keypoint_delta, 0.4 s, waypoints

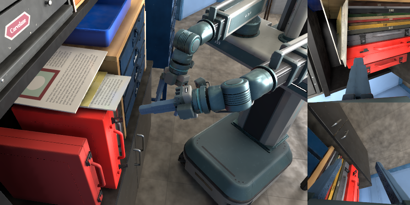R 56 607 624, -22 95 -24, 73 0 -68, 80. L -19 466 464, -93 35 13, 35 94 -5, 0. Camera 1418, 1 69 73, 100 -1 0

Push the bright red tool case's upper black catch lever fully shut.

R501544502498499497498499497 L501543500498497500498497500
